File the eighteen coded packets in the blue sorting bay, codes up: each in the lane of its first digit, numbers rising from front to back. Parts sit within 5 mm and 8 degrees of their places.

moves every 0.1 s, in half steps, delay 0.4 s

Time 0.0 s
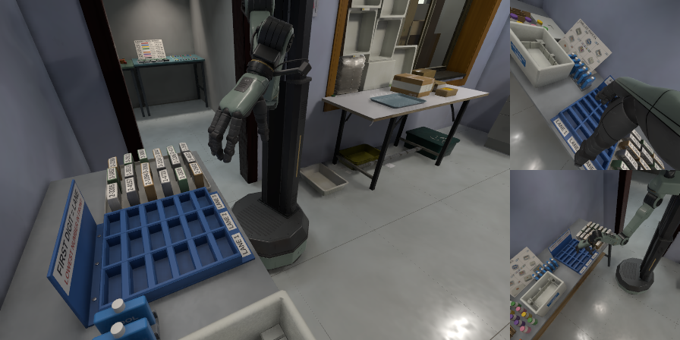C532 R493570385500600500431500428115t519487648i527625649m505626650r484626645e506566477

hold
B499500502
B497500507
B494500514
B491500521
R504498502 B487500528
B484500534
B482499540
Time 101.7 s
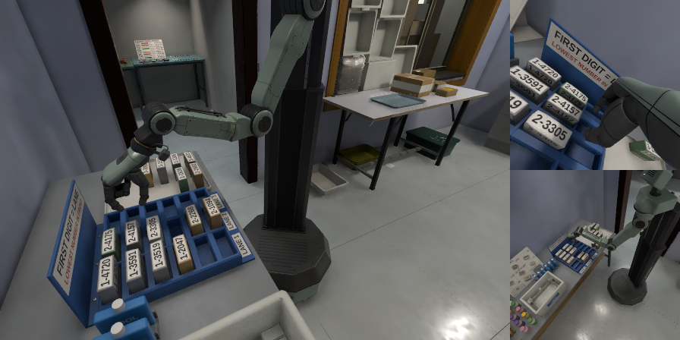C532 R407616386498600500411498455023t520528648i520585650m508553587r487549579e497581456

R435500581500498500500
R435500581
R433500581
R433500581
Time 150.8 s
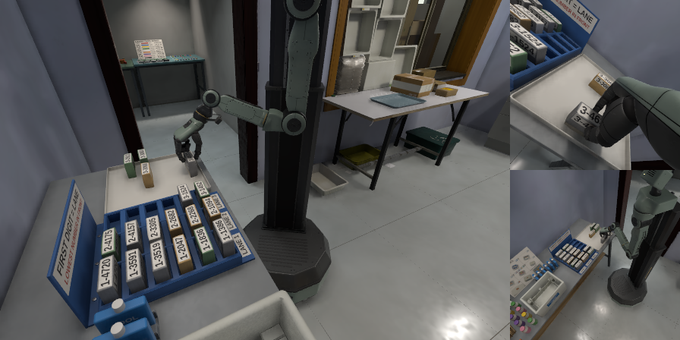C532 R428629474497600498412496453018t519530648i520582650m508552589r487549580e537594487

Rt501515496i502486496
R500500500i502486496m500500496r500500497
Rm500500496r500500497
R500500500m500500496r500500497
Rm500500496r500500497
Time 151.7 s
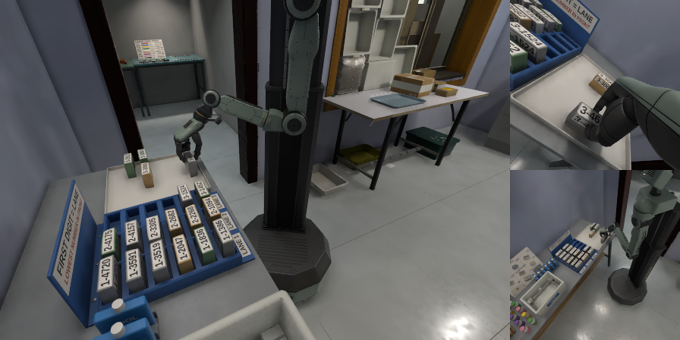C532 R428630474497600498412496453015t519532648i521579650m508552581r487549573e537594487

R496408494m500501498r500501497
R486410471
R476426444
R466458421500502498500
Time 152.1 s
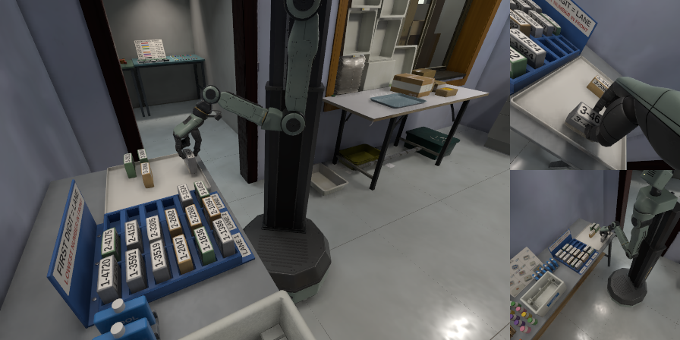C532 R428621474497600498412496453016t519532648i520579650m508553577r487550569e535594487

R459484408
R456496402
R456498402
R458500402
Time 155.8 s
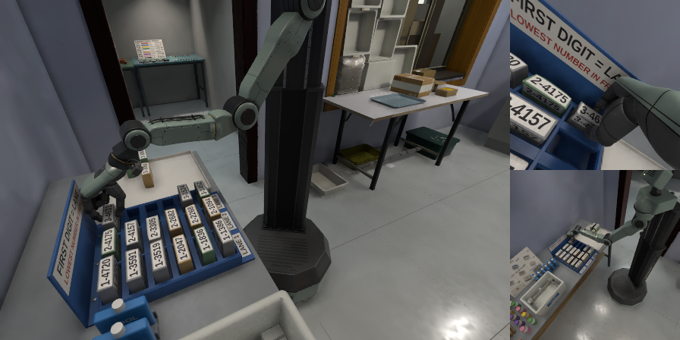C532 R387628386497600498410496457016t520532648i520579650m508554576r487552567e485574453

Rt500504499i500496499
Rt500499500i500501500
hold
Rt500499500
Ri500501500
Rt501497500i500502500
hold
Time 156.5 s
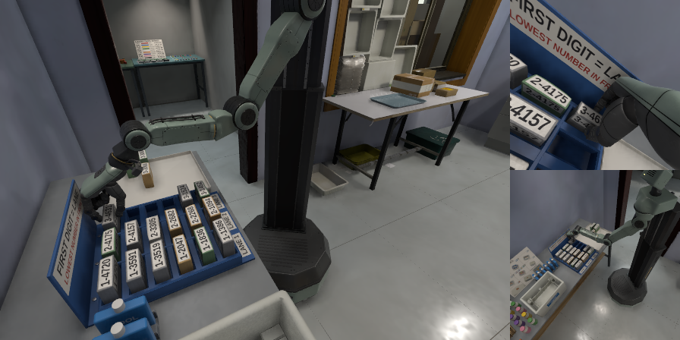C532 R387629386497600498410496457018t519530648i520581650m508554576r487552567e485574453

Rt500498500i500502500m500500501r500499501
Rt499500500m500499507r500498506
R500496500t500501500m500498509r500497508
R500480500m500499509r500498508
R500464502m500500503r500499506
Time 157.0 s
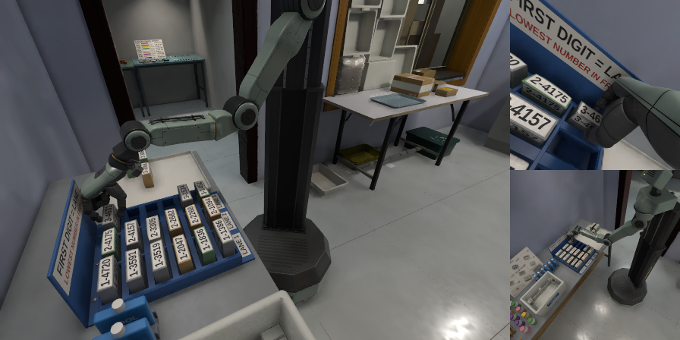C532 R387629386497600498410496457022t520527648i520583650m508554576r487552568e485574453

R501446516m500500503
R501438538t500499501m500500503r500500502
R501458568
R501486592m500501502r500500501
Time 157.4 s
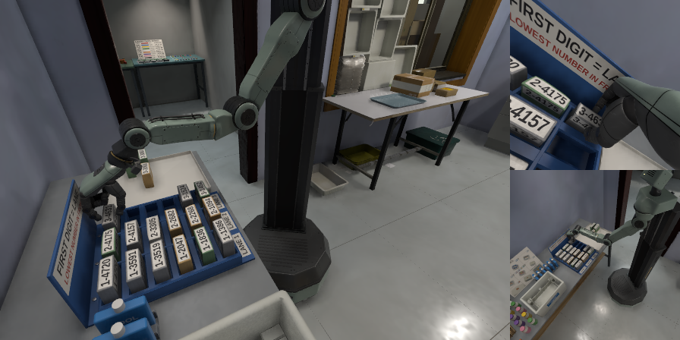C532 R387625386497600498410496457021t520528648i520584650m508552586r487548577e485574453

R500500604502502498500
R500502604
R502502604500502496500
R502502604
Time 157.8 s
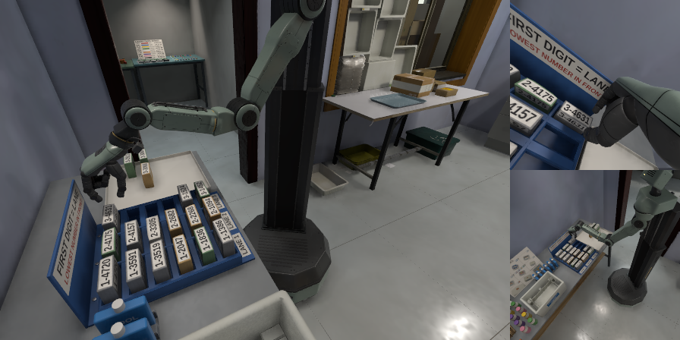C532 R387616397496600498410496458022t519527649i520584650m508552588r487548579e487576457

R500500604502502498500
R500502604
R500502602
R500504600502502498500
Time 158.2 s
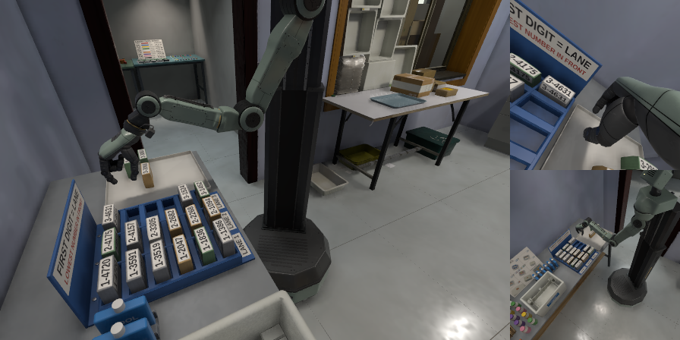C532 R388616422498600498409497459022t519527649i520584650m508552589r487548580e492583470

R501518586
R499532566
R499534538
R501528514
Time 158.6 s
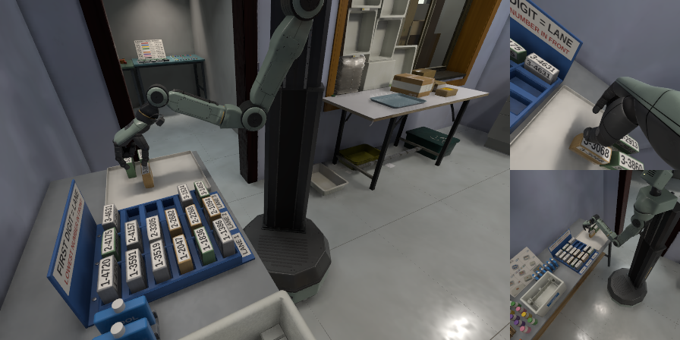C532 R388616442498600499409497459022t519527649i520584650m508552589r487548580e495585477

R500516502
R500506500
hold
hold
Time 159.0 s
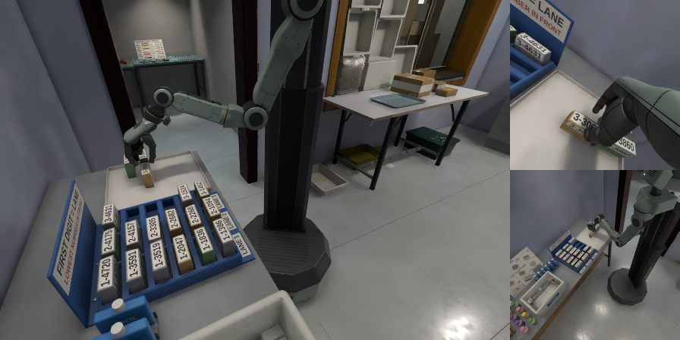C532 R388623455499600499408498460022t519527649i520584650m508552589r487548580e498586482

R500508500
R502518498
R502528498
R500530500
R500526500
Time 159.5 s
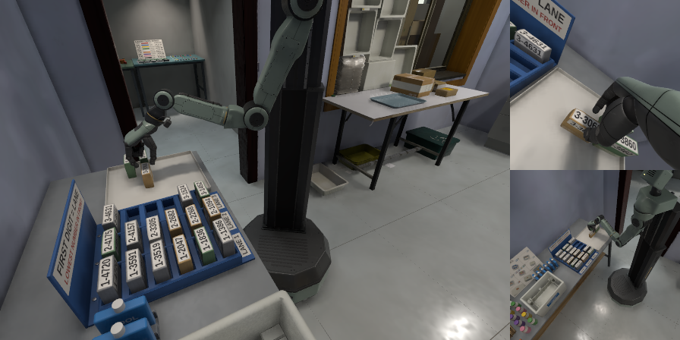C532 R388624455498600499408498460022t519527649i520584650m508552589r487548580e498587482

R500518500
hold
hold
hold
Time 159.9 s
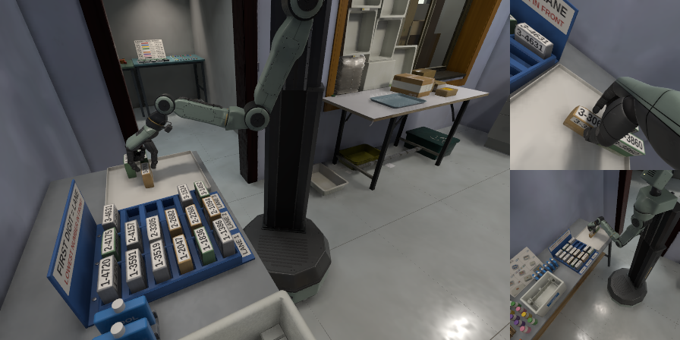C532 R388630455499600499408499460022t519527649i520584650m508552589r487548580e499587483

hold
Rt500504500i500497500
Rt500507500i500494500
R500502500
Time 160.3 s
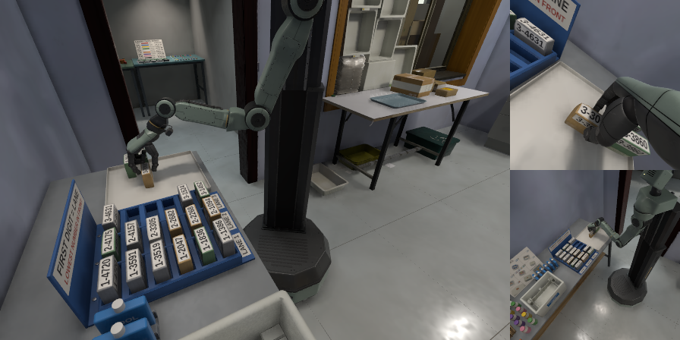C532 R388631455499600499408498460022t519527649i520584650m508552589r487548580e499587483

Rt500503500i500499500
Rt500506498i501494498m500500499r500500499
Rt501512497i502488497m500500496r500500496
Rt501516496i502483496
Rt501516496i502484496m500500496r500500496
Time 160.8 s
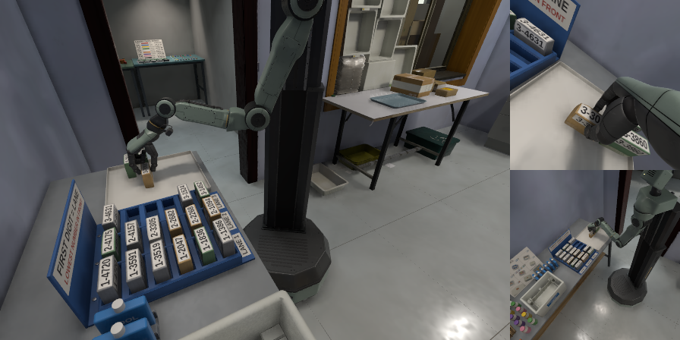C532 R388632455498600499408498460017t520531649i520582651m508552589r487548580e499587483

Rm500500496r500500497
Rm500500496r500500497
R500498500m500500496r500501497
R500480500
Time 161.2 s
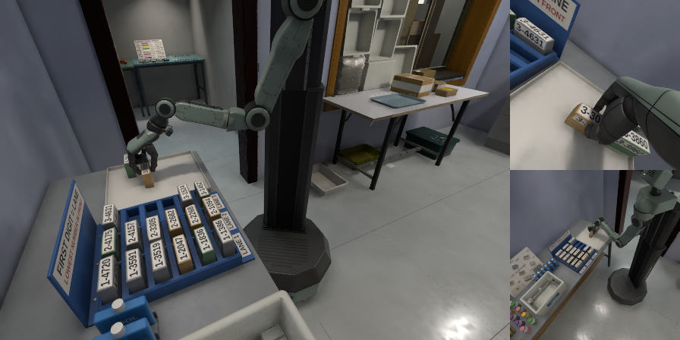C532 R388632455498600499408498460015t519532649i520580650m508553585r487549575e499587483

R500456500m500500496r500501497
R500426500
R502406496m500501497r500501497
R512404473
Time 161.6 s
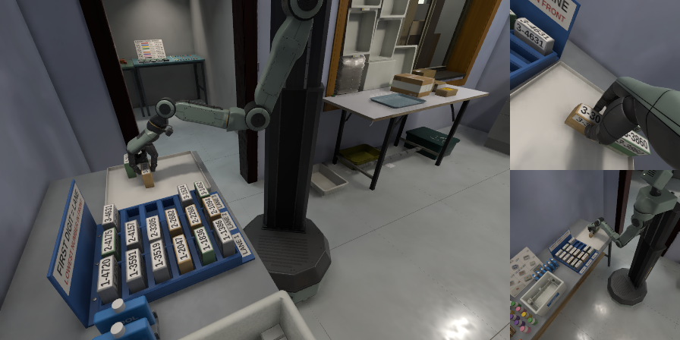C532 R388630455499600499408498460015t519532649i520580650m509553580r487549572e499587483

R522420448500498498500
R534454422t502516496r500501499
R542482405500496500500
R546496397
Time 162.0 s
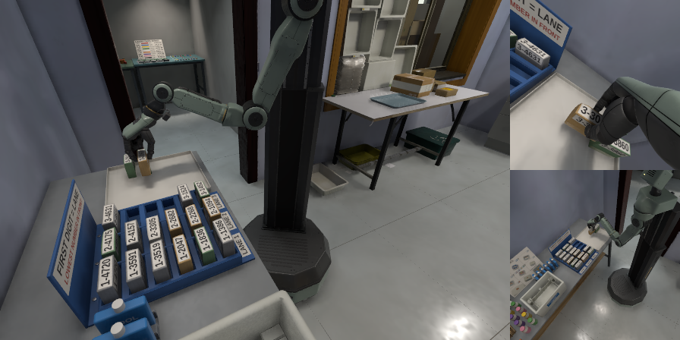C532 R389614454498600499408498460015t519532649i520580650m509553577r487550569e497586482

R546498399500498500500
R546500399500498498500
R546500399500496500500
R546502399
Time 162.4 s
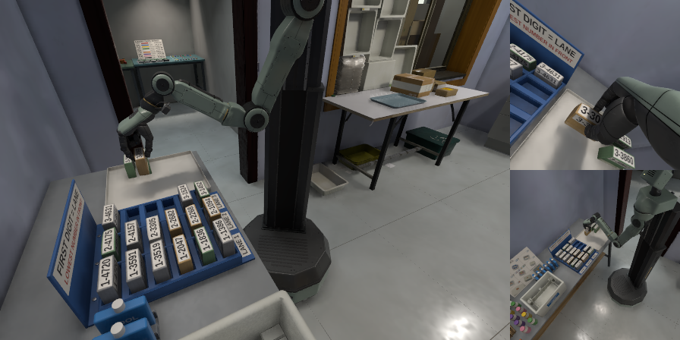C532 R397606433498600499409498458015t519532649i520580650m509554576r487551567e498586475

R546508405
R536530425
R524552448
R512552473498498498500
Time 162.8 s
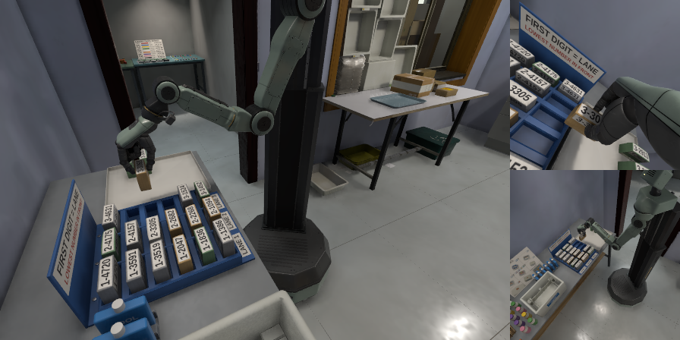C532 R407606411498600500410498457015t519532649i520580650m509554576r487551567e501586467

R503538492
R500518502
R500504502
hold
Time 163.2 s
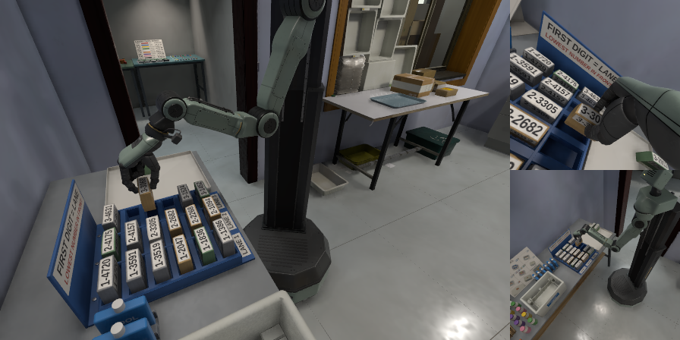C532 R413615398499600500410499456015t520532649i520580650m509554576r487551567e504586464

hold
R500506500500502502500
R500514500
R500526500
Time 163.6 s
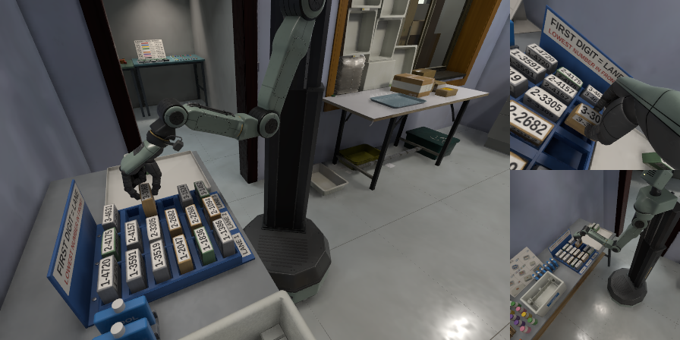C532 R413617398499600499410499456015t520532649i520580650m509554576r487551567e505587465

R500536500
R502544502
R502544502
R500534500
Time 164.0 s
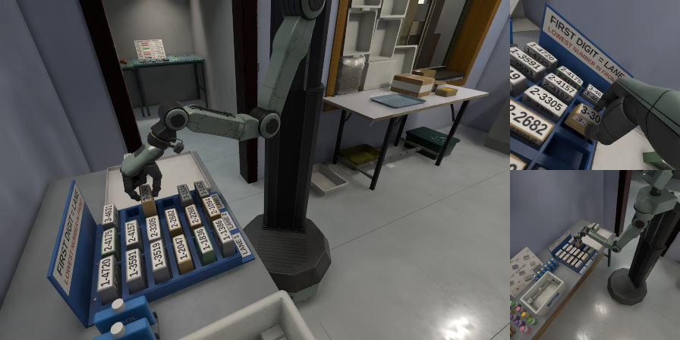C532 R413620398498600499410498457015t520532649i520580650m509554576r487551567e506587465

R500522500
R500510500
hold
hold
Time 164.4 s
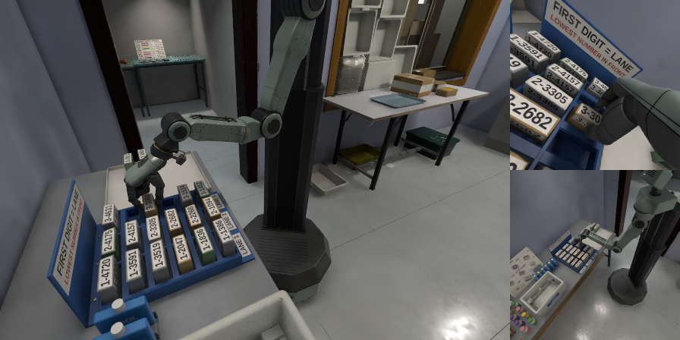C532 R413629398498600499410498457015t520532649i520580650m509554576r487551567e508588466

Rt501512497i502488497
Rt500504499i500496499
Rt500499500i500501500
hold
Rt500499500
Ri500501500
Rt500497500i499503500
Rt500496500i499504500
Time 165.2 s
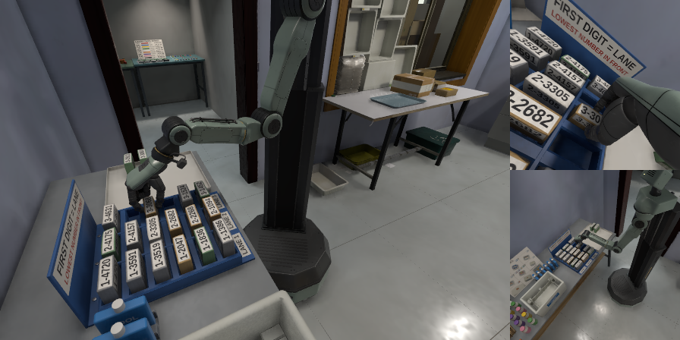C532 R413631398498600499410498457018t519530649i520582650m509554576r487551567e508588466

Ri500502500m500500501r500499501
Rt500499500m500499506r500498506
R500496500m500498509
R500480500m499499509r500499507
R500458502m499500507r500499506
R493434513m500500503r500499505
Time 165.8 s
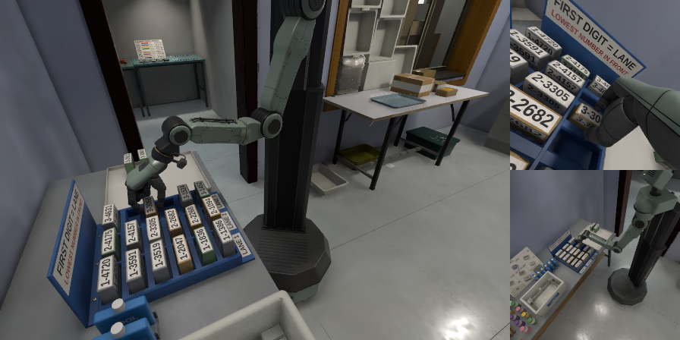C532 R413631398498600499410498457024t519527649i520585650m509554577r487551568e508588466

R483424533m500501502
R471448562500500500500r500500502
R459482587
R454500601500498500500m500500501
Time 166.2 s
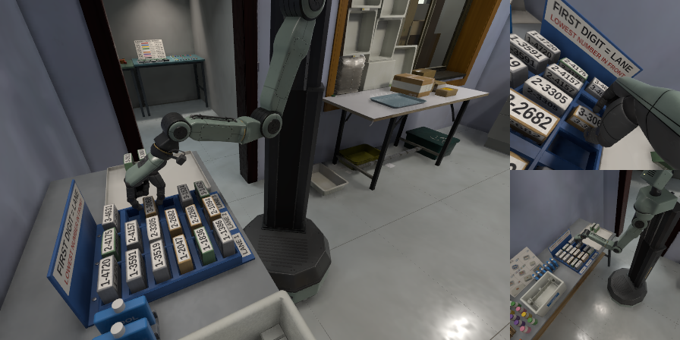C532 R413625399498600499410498457023t519527649i520585650m508552588r487549577e507588466

R452500602
R452500600
R454500599500500500500
R454500599
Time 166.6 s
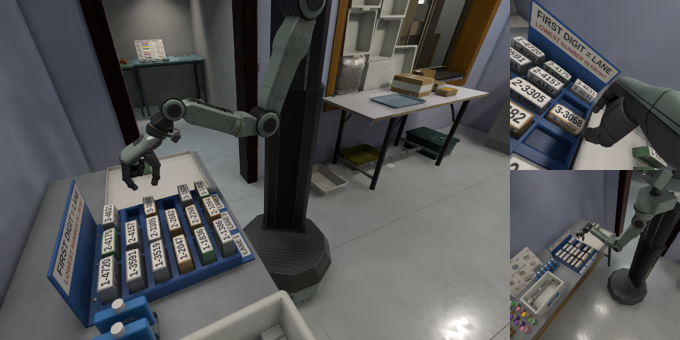C532 R406616414497600499410497457023t519527649i520585650m508553589r487548580e504588471

R454500599
R454500601500498500500
R454500601
R454498599
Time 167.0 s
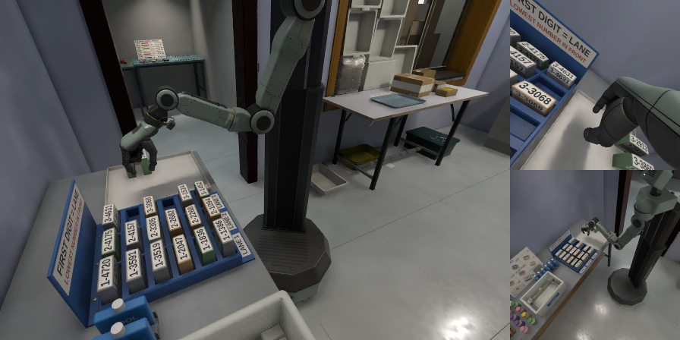C532 R397616433497600498410497456023t519527649i520585650m508552589r487548580e501587476

R456500597502500502500
R459506591
R464512577
R476518550
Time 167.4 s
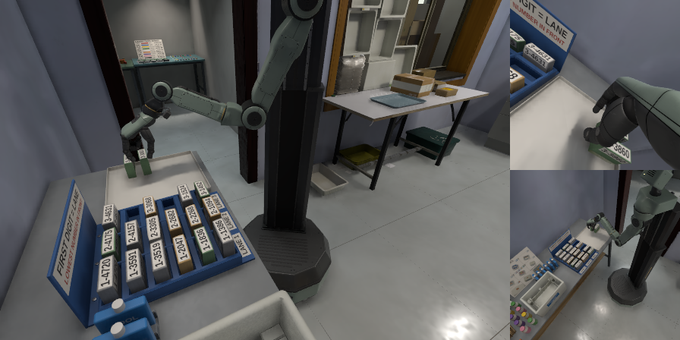C532 R386616458498600498411497455023t519527649i520585650m508552589r487548580e493584485

R488522525
hold
R502504500
hold
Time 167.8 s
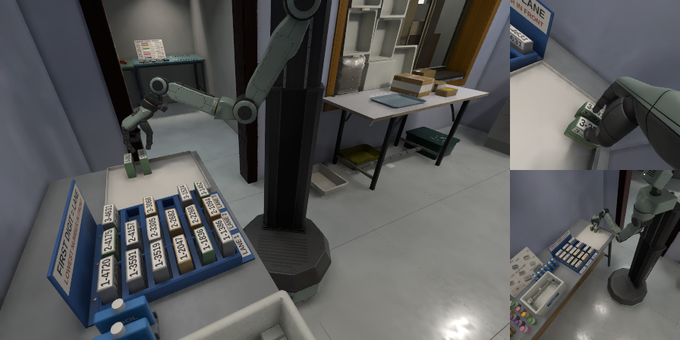C532 R378617475497600498411496454023t519527649i520585650m508552589r487548580e488582490

hold
R500508500
R500516500500498500500
R500522500
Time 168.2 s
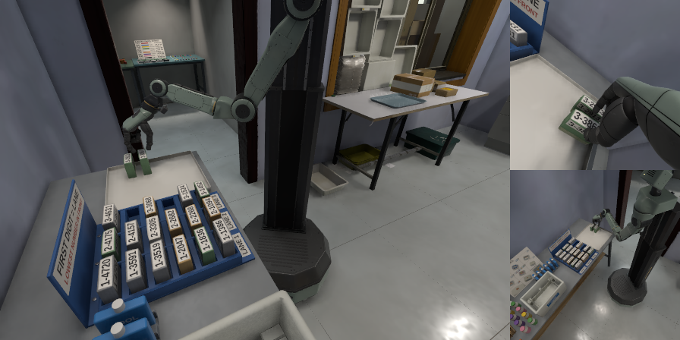C532 R376620478497600498411496454023t519527649i520585650m508552589r487548580e487581491

R500524500
R500522500
R500516500
hold
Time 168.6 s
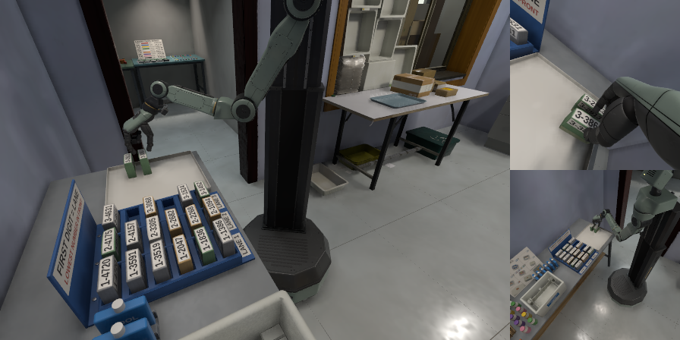C532 R376622479497600498411496454023t519527649i520585650m508552589r487548580e487582491

hold
hold
hold
R500502500t500503500i500497500
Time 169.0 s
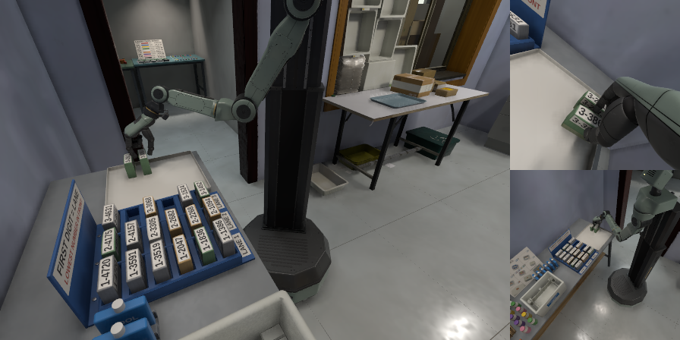C532 R376627479497600498411496454023t519527649i520585650m508552589r487548580e488582491

R500504500t500506500i500494500
R500506500i500494500
R500506500t500505500i500494500
Rt501504499i501495499
R500500500t501509497i502490497m500500497r500500497
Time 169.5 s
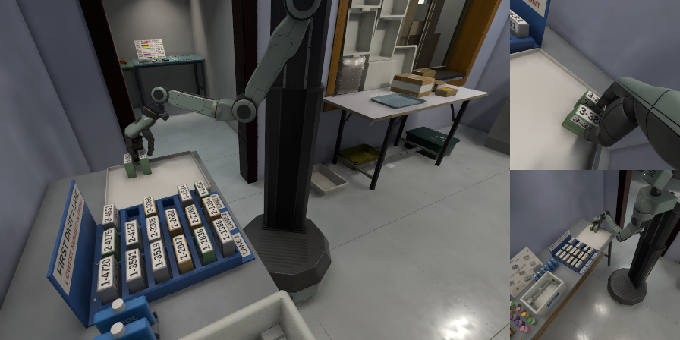C532 R376627479497600498411496454020t519529649i520584650m508552589r487548580e488582491

R500486500t501515496i502485496m500500496r500500496
R500464500t501516496i502485496
R500432500m500500496r500500497
R502410496m500500496r500500497
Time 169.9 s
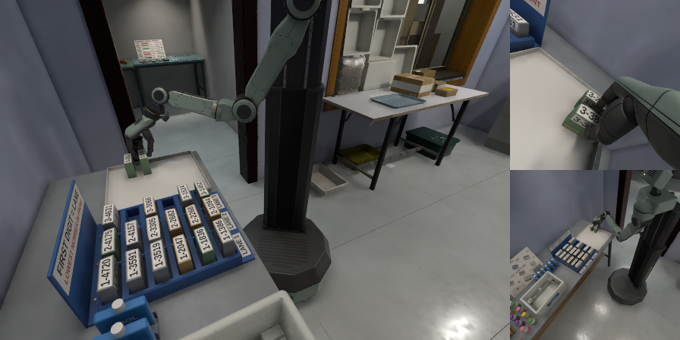C532 R376628479497600498411496454016t519531649i520580651m508552589r487548580e488582491

R506406478m500500496r500500497
R511418457t502516496m500500496r500501497
R520448429m500500496r500501497
R525478410
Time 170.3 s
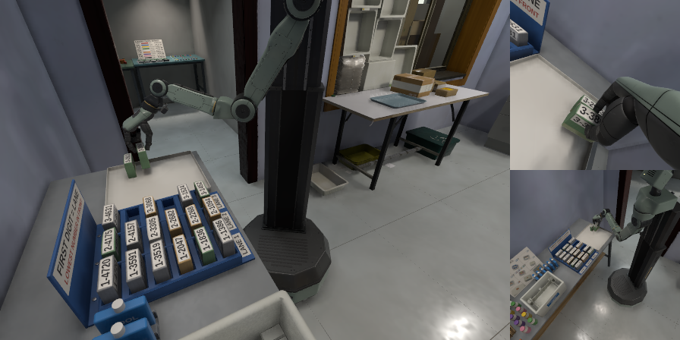C532 R376615478496600498411496454015t519532648i520579650m508553583r487549574e486581491

R530494400500502500500i502485496m500501497r500501497
R530496400
R530500400
R528500400498500498500m500501499r500502499
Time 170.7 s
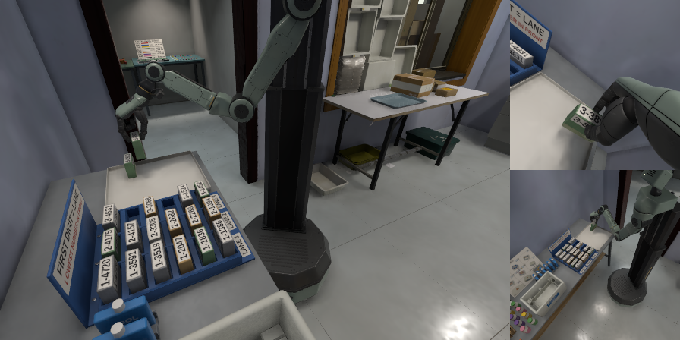C532 R380603464496600498411496454015t519532648i520579650m508553578r487550571e486581486

R528500400
R528498402
R528498402
R528498402
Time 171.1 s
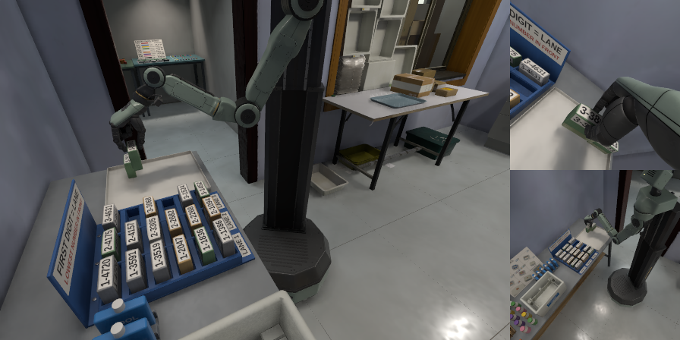C532 R387603442497600498411496455016t519532648i520579650m508554576r487551568e490582477

R528500402500502500500
R530500400
R530502402
R527510408
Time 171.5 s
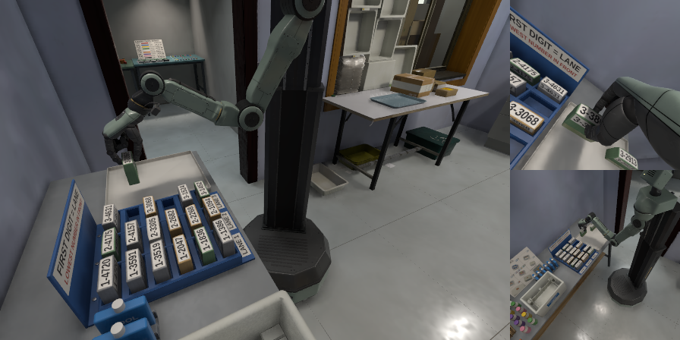C532 R392602420497600498411497455016t519532648i520579650m508554576r487552568e491582469

R522530428498500502500
R516548451
R508548477
R502534494
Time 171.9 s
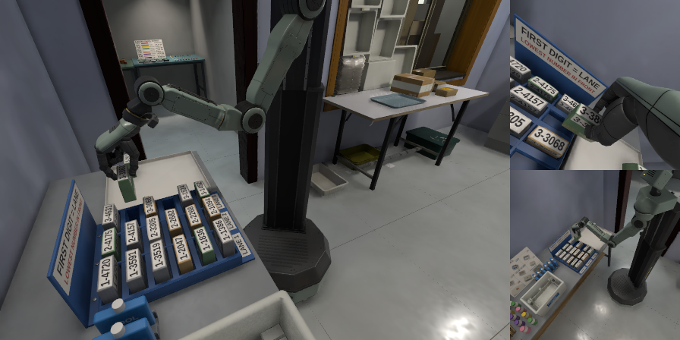C532 R398604399497600499410497456016t519532648i520579650m508554576r487552568e492580460

R500516502
R500504502
hold
hold
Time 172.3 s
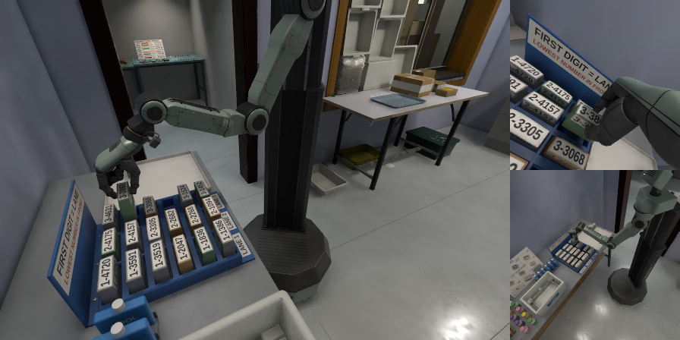C532 R400613392497600498410496456016t519532648i520579650m508554576r487552568e495581458

R498504502500502500500
R498514502502502500500
R500526502502502500500
R502536500
R502542500
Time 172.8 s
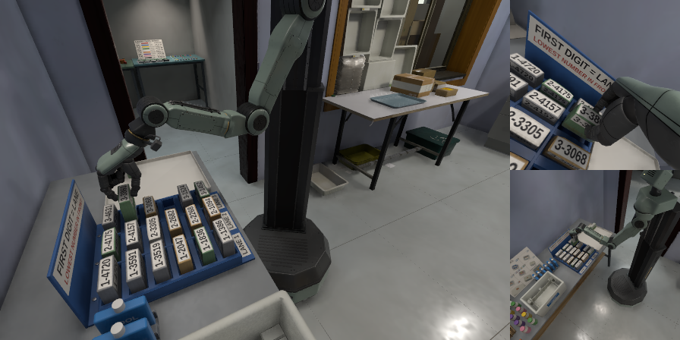C532 R400613392496600498410496456016t519532648i520579650m508554576r487552568e495581458

R500542500
R500534500
R500522500
R502510500
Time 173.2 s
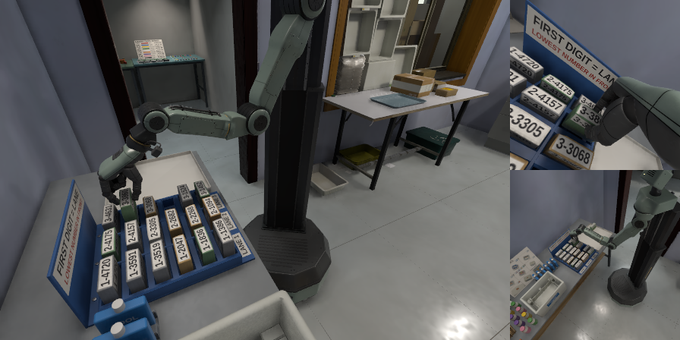C532 R400620392497600499410496457016t519532648i520579650m508554576r487552568e496582459

hold
hold
hold
Rt502512497i502489497
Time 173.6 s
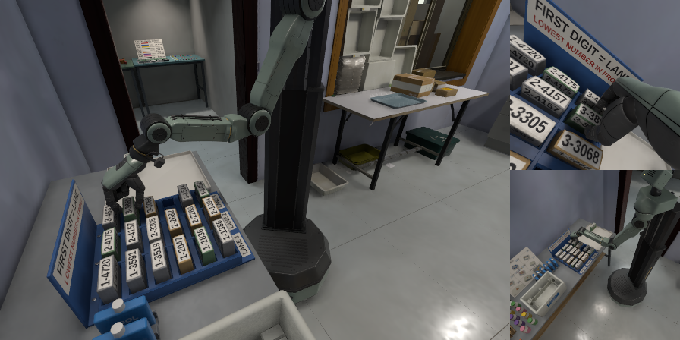C532 R400627392497600499410497457016t519532648i520579650m508554576r487552568e497582459

Rt501504499i501496499
Rt500499500i500501500
hold
R500500500t500499500
Ri500501500
Rt500497500i500503500
